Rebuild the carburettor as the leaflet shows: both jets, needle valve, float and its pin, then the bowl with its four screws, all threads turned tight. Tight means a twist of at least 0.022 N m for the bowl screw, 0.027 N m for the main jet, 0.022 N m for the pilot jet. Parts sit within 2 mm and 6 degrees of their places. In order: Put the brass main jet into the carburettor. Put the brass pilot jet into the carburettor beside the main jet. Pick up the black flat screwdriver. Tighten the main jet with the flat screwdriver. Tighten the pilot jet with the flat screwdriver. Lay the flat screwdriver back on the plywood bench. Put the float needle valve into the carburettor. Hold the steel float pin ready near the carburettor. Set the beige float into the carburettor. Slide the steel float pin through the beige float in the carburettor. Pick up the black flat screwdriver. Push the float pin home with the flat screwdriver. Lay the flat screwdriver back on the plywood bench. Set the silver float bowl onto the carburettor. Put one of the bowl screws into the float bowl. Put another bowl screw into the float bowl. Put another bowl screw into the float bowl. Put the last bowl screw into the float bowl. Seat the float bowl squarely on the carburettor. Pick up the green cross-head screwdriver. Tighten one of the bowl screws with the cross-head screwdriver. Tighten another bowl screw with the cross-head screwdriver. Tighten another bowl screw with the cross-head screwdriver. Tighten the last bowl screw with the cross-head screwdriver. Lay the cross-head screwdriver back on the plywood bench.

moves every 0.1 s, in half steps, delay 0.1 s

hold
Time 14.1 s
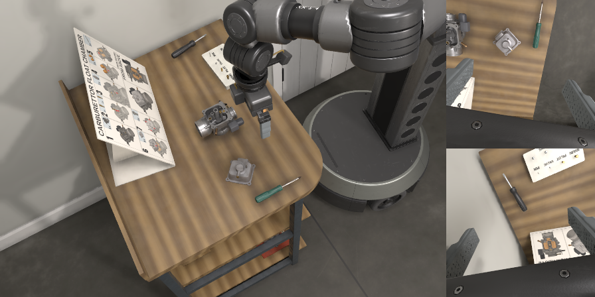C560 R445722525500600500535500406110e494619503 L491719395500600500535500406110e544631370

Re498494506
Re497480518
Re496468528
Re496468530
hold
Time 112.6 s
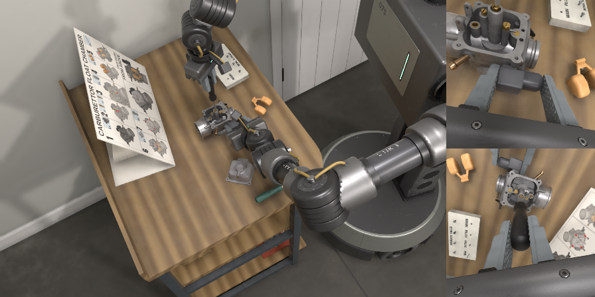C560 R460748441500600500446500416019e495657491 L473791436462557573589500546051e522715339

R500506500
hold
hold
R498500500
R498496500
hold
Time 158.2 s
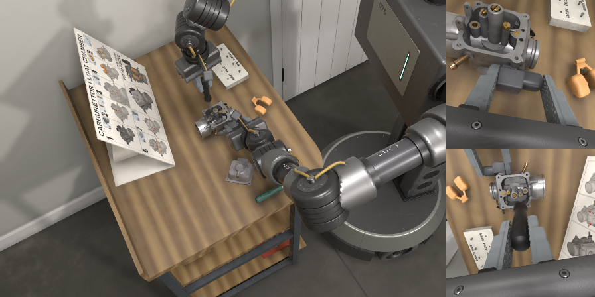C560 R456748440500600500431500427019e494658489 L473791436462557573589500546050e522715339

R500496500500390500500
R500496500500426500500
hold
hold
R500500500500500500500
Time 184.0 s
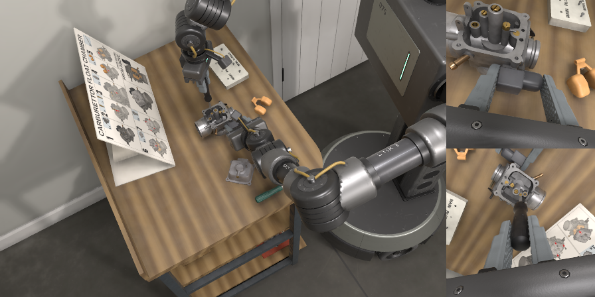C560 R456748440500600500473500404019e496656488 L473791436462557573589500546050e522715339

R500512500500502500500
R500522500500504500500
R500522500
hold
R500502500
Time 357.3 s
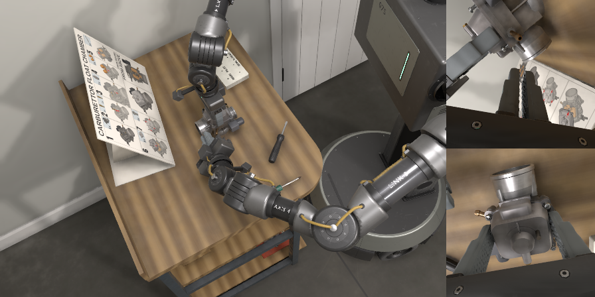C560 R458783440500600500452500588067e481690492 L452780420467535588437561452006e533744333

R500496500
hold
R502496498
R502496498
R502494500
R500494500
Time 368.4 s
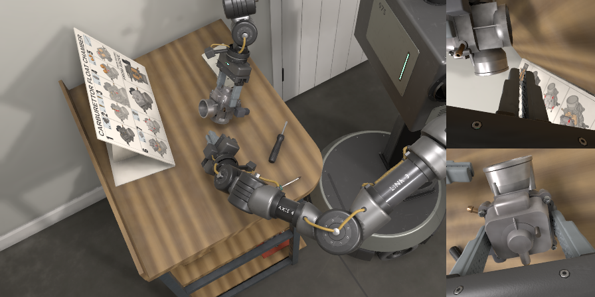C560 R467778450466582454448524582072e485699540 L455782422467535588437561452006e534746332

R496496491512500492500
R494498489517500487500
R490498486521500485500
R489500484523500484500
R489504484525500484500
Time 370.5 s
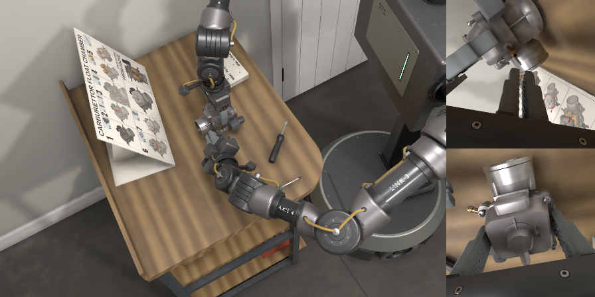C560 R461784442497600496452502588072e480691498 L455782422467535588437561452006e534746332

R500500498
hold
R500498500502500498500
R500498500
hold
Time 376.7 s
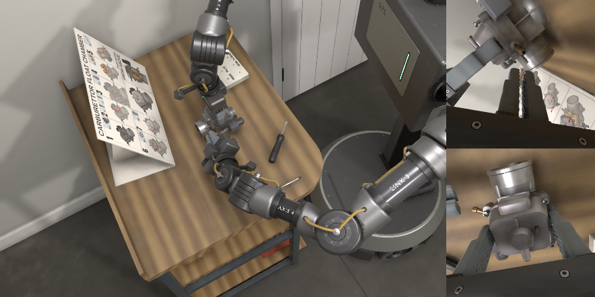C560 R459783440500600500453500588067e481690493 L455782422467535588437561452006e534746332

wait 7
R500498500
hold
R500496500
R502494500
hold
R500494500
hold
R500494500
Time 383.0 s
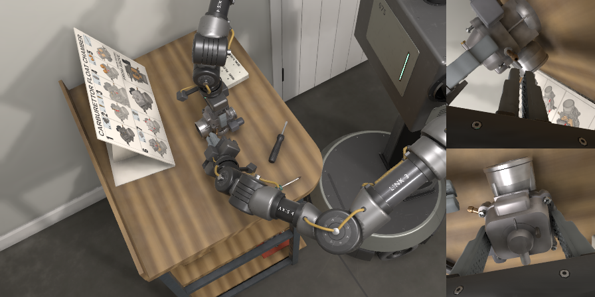C560 R460785441499600500453500588072e480692494 L455785422467535588437561452006e535748333

R506486503504500503500
R508480503507500507500
R513480506510500510500
R513476508512500512500
R510480510512500512500e510470479
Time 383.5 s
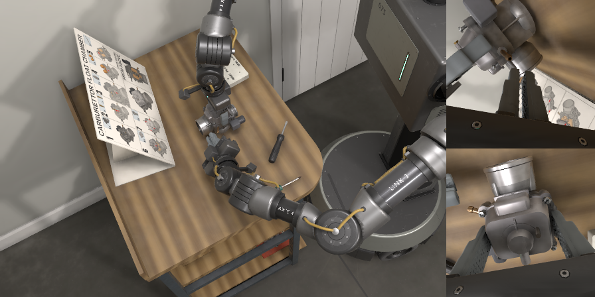C560 R462783442495600505453493588072e481688492 L455785422467535588437561452006e535748333

R506482511512500512500e510472477
R503488509510500514500e511474475
R502488502509498516500e513474474
R500492500505498517500e510480477
R502494498501500516500e506488489
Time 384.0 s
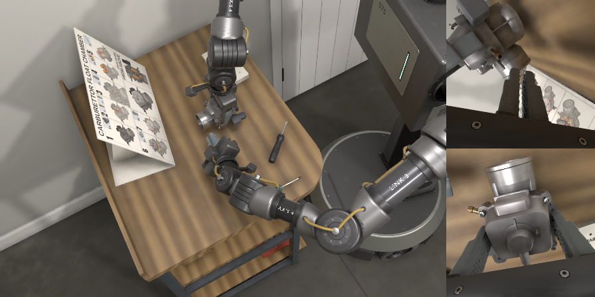C560 R463780444483598514454480586072e484682486 L455785422467535588437561452006e535748333

R502494500495500517500 L500498500
R500496502491498515500
R500494500484498511500
R502496500481496507500
R502496498475496502500e486514567
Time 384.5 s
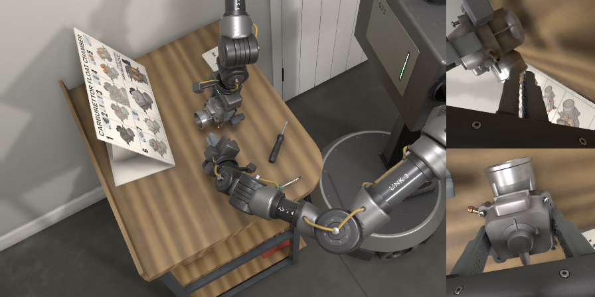C560 R463780444471595507456481587072e483682492 L455785422467535588437561452006e534747333

R502496500476496498500
R500496498477498492500
R500496500481498491500
R500498498488498490500
R502500498496498491500
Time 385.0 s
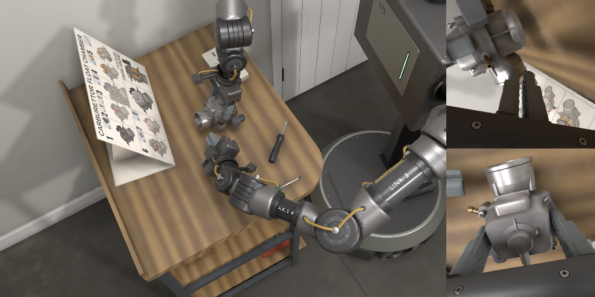C560 R463780443475596488453499588072e481686506 L455785422467535588437561452006e534747333

R502500498505500493500
R502500500511502496500
R502500498515502495500
R502502498516500493500
R501502496512500492500
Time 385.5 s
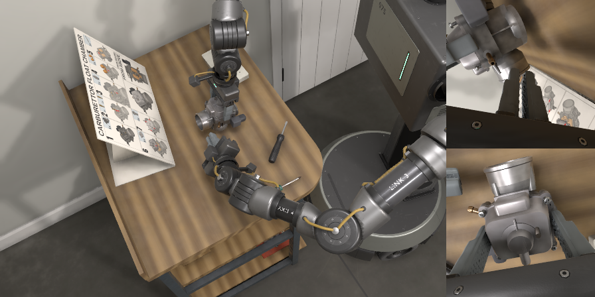C560 R463781443482598495453496588072e481686500 L455785422467535588437561452006e534747333

R499504496506500491500
R497504493504500491500
R497504495502500490500
R495502495501500492500
R495502495499500492500
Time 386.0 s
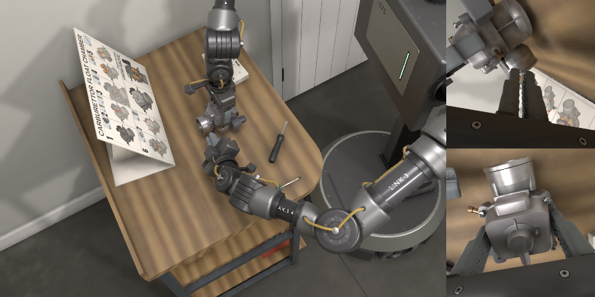C560 R462783442490599500453496588072e481687496 L455785422467535588437561452006e534747333

R495500495
R498500498501500496500
hold
hold
hold
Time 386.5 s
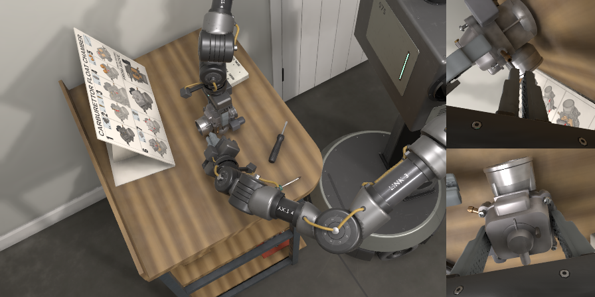C560 R461784441494600500452497588072e481688495 L455785422467535588437561452006e534747333

R500496500
R500498500500500498500
R500500500
R500500500
hold
R500498500500500498500
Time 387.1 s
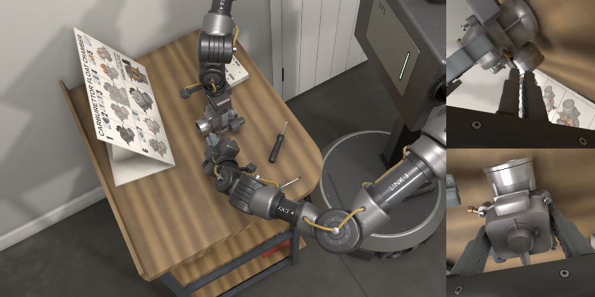C560 R461784441495600500452497588072e481689494 L455785422467535588437561452006e534747333

hold
R500498500
hold
R500498500498500498500
hold
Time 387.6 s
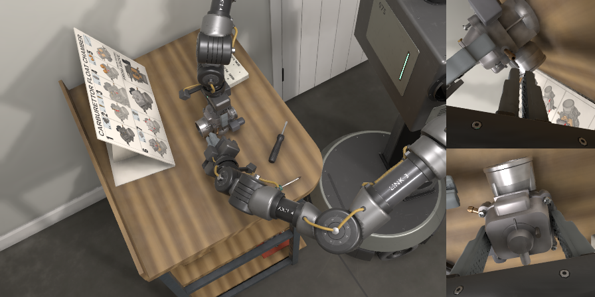C560 R461785441496600500452498588072e481690494 L455785422467535588437561452006e534747333

hold
R500496500500500498500
hold
hold
R500498500
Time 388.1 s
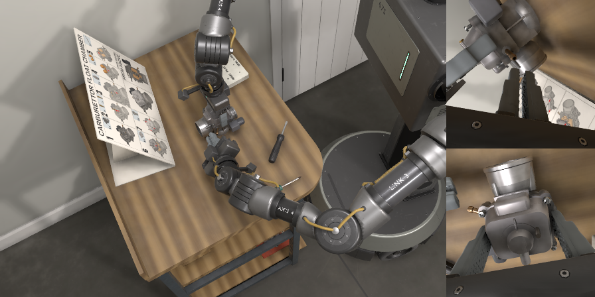C560 R461785441498600500452499588072e481690494 L455785422467535588437561452006e534747333

R500498500500500498500
hold
hold
hold
hold
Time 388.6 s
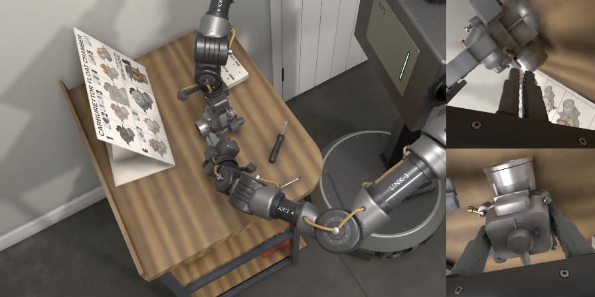C560 R460785441499600500452499588072e481690494 L455785422467535588437561452006e534747333

R500498500500500498500
hold
hold
hold
hold
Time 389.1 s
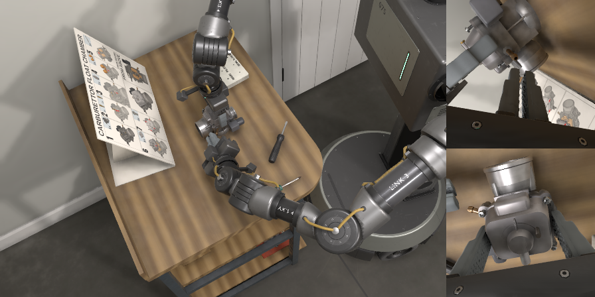C560 R460785441500600500452500588072e481690493 L455785422467535588437561452006e534747333

hold
R500498500500500500507
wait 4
R500498500500500500509
hold
hold
R500500500500500500510
R500500500500500500505
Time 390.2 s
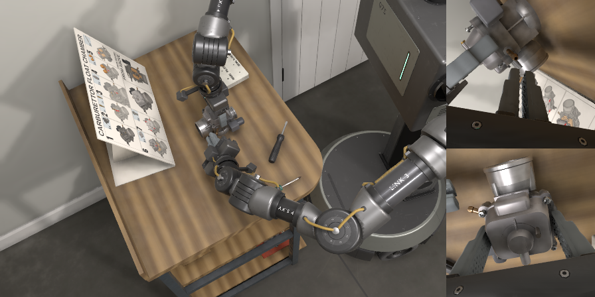C560 R460785441500600500452500588072e481690493 L455785422467535588437561452006e534747333

hold
hold
hold
hold
R500496500
R498490500
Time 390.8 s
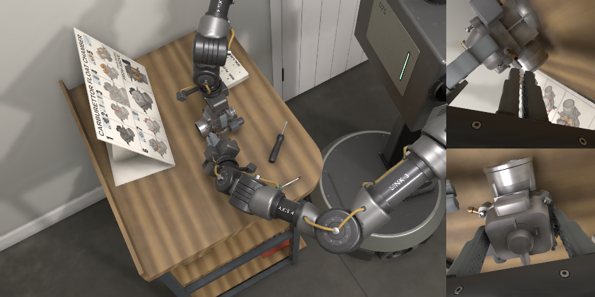C560 R460785441500600500452500588077e481690493 L455785422467535588437561452006e534747333

R494484497
R489486494
R489490494
hold
hold
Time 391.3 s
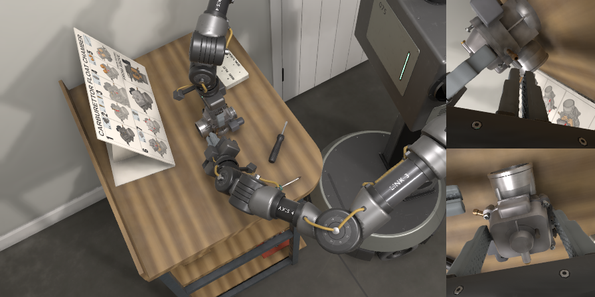C560 R458783440500600500452500588077e481689492 L455785422467535588437561452006e534747333

hold
R500500500500500500497
R500500500500500500496
hold
R500500500500500500497
hold
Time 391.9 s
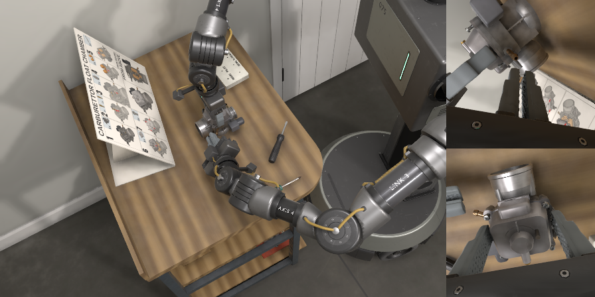C560 R458783440500600500452500588070e481689492 L455785422467535588437561452006e534747333

R500498500500500500497
hold
hold
R500500500500500500497
hold
R500500500500500500496
R500500500500500500509
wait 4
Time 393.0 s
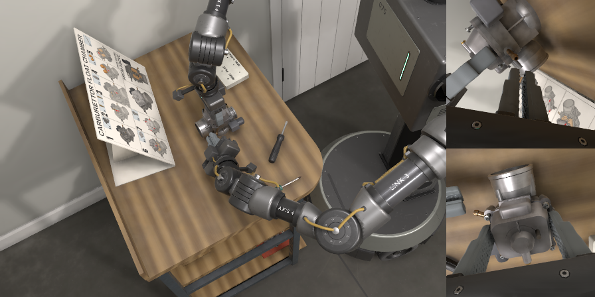C560 R458783440500600500452500588067e481689492 L455785422467535588437561452006e534747333

R500500500500500500509
hold
hold
R500500500500500500508
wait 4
R500498500
hold
R500496500
hold
R502494500
hold
R500494500
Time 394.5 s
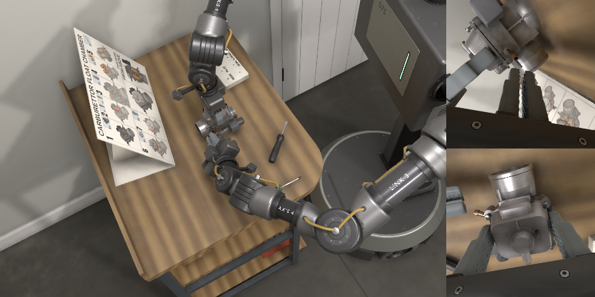C560 R458782440500600500452500588067e481689492 L455785422467535588437561452006e534747333

hold
hold
hold
hold
R500500500
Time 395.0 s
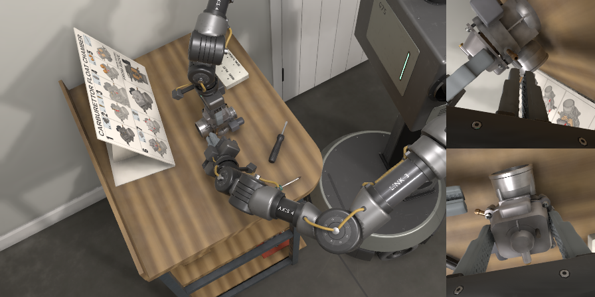C560 R458782440500600500452500588067e481688492 L455785422467535588437561452006e534747333

R500502500
hold
R502504500
hold
R500504500
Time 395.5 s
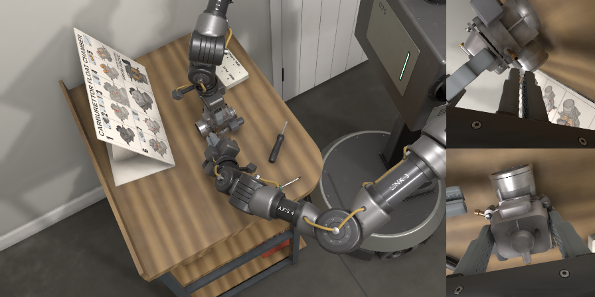C560 R458782440500600500452500588067e481689492 L455785422467535588437561452006e534747333

R500502500
R500502500
hold
R500502500
hold
R500504500
hold
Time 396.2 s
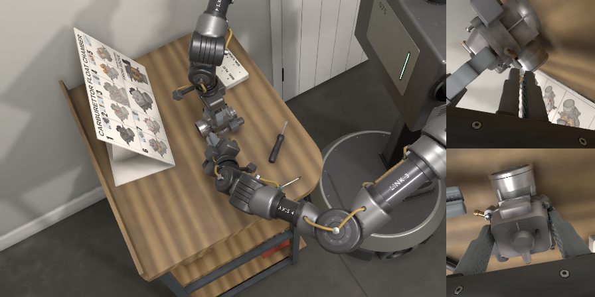C560 R458782440500600500452500588067e481689492 L455784422467535588437561452006e534747333

hold
R500504500500500500511 L507492481
R500500500 L515486464498500500535
R500482500 L518484455495502503500
R500456500 L523490461488506510500
R497438508 L530498469474514520500
R493434517 L537506474460522529500
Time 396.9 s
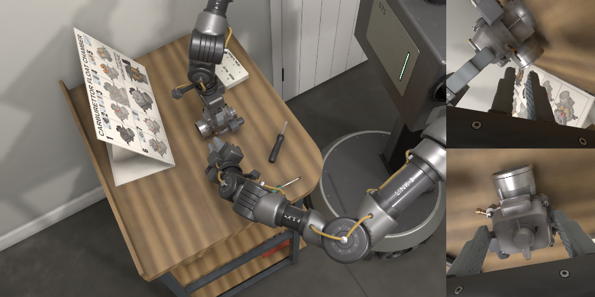C560 R458779440500600500452500588078e482687492 L459782415467538587435558450023e538745326

R488436522 L546512472446532541500e496430467
R488446524 L557518466435542547500
R493466517 L564518459430554548500
L566518459429560544500
L567518457430568540500
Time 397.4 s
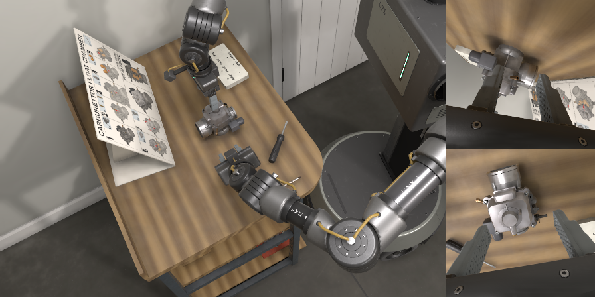C560 R456765444500600500452500588078e484678497 L472786406474567570407503463041e537725318

L567518457431572536500
L567516455434578529500
L567514457437580523500e468416529
L567514455438584515500e466424541
Re502494498 L567512457441586510500e466430553
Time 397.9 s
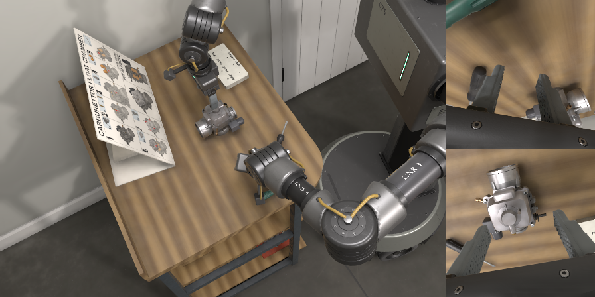C560 R456765444500600500452500588078e483678496 L488789395486592537409473532041e531706322

L563512456445584500500
L556506461452578495500
L546506470465560494500
L534504480475544493500
L518502489487524496500
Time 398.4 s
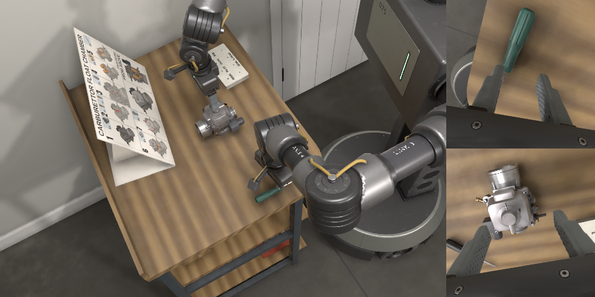C560 R456765445500600500452500588078e484677496 L502792386498600504448496585041e525696333

L507502497494510497500
hold
hold
hold
L502522500
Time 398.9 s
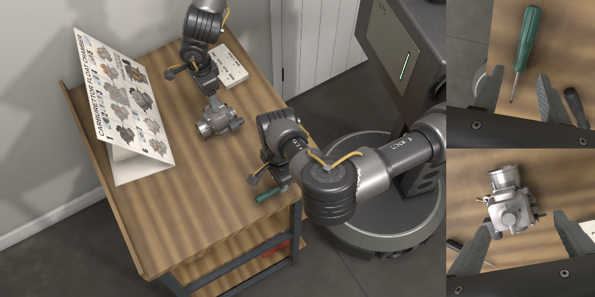C560 R456765444500600500452500588078e484677496 L503792385500600500454500589041e524695335

L502542500500498500500
L502554500
L500546500
L500528500
hold
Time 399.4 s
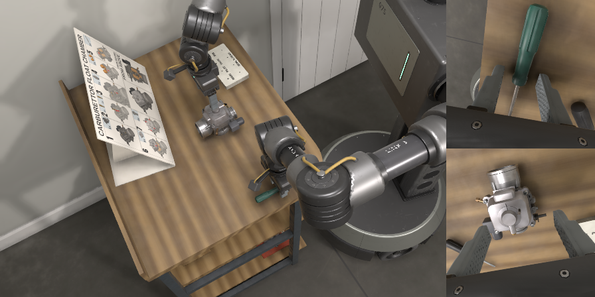C560 R456766444500600500452500588078e484677496 L503802385501600500453501589041e523703336

L500500500
hold
hold
L500500500500500500460
hold
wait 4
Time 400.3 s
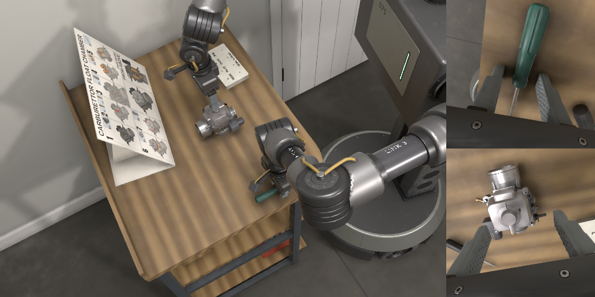C560 R456765444500600500452500588078e484677496 L503802385500600500453500589038e523703336

hold
hold
hold
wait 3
R505480493498482498497 L500480500
R513456482498460498500 L500460502
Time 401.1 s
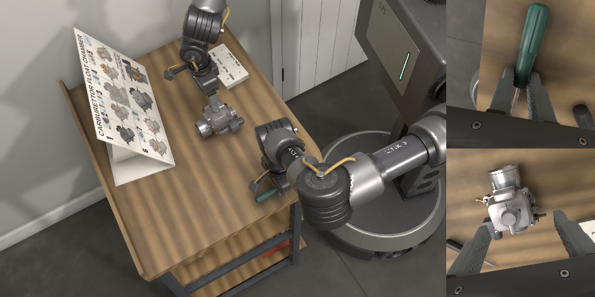C560 R456765444500600500452500588078e484677496 L503802385500600500453500589018e523703336

R522424469495434495500 L495452507503504507500e507460493
R531408461495416493497 L489458514507510516500
R532404455491402492500 L475460528511522530500
R535414451489394494497 L461458546516532546500
R535438451487392494500 L449454560516540560500
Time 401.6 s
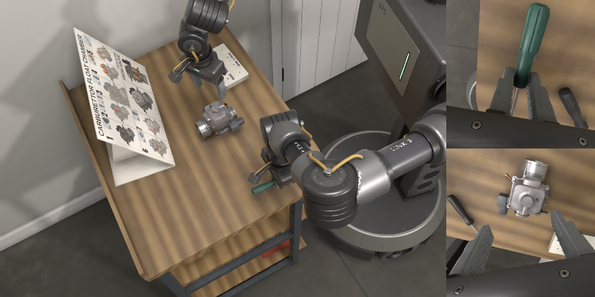C560 R461749437505600498413505549071e490665491 L501793388490599504460493591018e525697333

R535460453487394496497 L443448569516544570500
R532480455485398495500 L438442572513546577500
R530492459484408497497 L441440571508542581500e514554468
R522500469488432498500 L448444562503534574500e517564473
R514500480492456499497 L458452555501526565500
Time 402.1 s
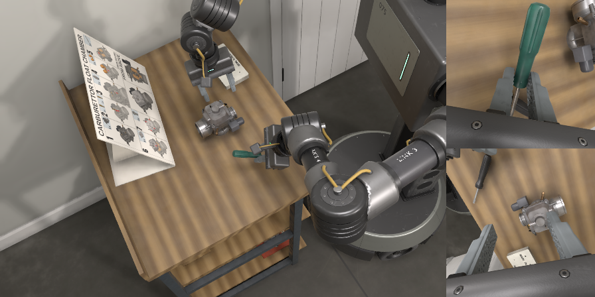C560 R469739426513599494407510465062e496657484 L487780404444578526506472596018e529701327

R508500489494472499500 L463456548500522559500e531600463
R505500493496482499497 L468460543497518552500e534612468
L472462534495514548500e541622475
R502500500500500500497 L476466532496510544500e542636491
L474466530498508544500e539636507
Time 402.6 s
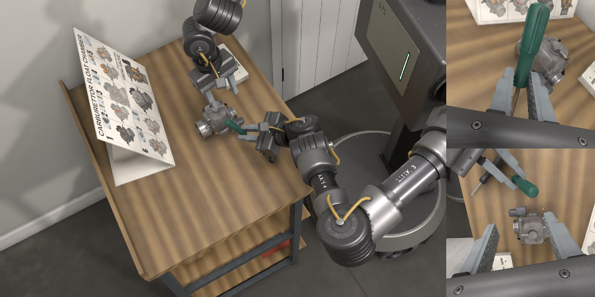C560 R471739423515599493419508442056e497656482 L479770415420547538534484593018e534723321

R500500500500500500497 L474466530496508544500
L475468526496506544500
R500500500500500500497 L483478515497502530500
hold
R502500500500500500497
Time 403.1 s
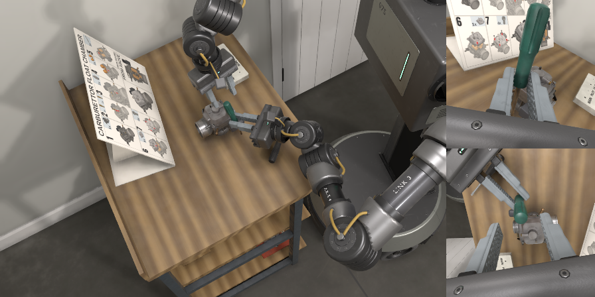C560 R471739423515599493418508443047e497656482 L473762421411520541542499591018e540749326

hold
hold
R502516498
R505532497
R507544497500500498500
